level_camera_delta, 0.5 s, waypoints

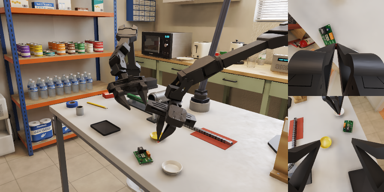R -21 278 755, 42 70 -58, -85 7 -53, 66. L 55 334 612, -31 95 3, 95 31 -7, 3. Camera 1256, 1 31 95, 100 -2 0

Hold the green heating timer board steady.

R496514465501504502500 L491496481438537516497
